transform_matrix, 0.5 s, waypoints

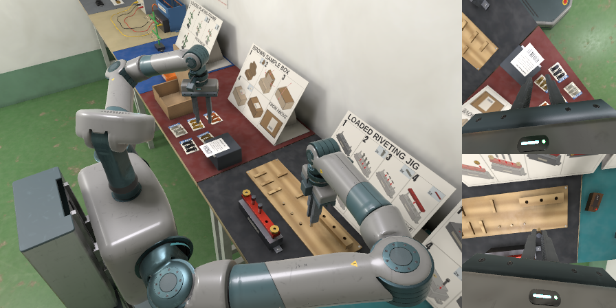R 530 -136 942, 1 0 -100, -27 -96 0, 14. L 431 411 1001, 0 0 -100, -83 55 -1, 35. Base. Camera 28 -600 1804, 33 66 -68, 87 -49 -4
right matrix: 0.963 -0.269 0.011 0.530 -0.269 -0.963 -0.005 -0.136 0.012 0.002 -1.000 0.942; gripper: 0.014
left matrix: -0.554 -0.832 0.004 0.431 -0.832 0.554 -0.004 0.411 0.001 -0.005 -1.000 1.001; gripper: 0.035
base: 0.000 0.000 0.000

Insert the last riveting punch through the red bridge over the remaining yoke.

right matrix: 0.963 -0.269 0.003 0.428 -0.269 -0.963 -0.003 -0.053 0.003 0.002 -1.000 0.954; gripper: 0.012
left matrix: -0.554 -0.832 0.004 0.431 -0.832 0.554 -0.004 0.411 0.001 -0.006 -1.000 1.001
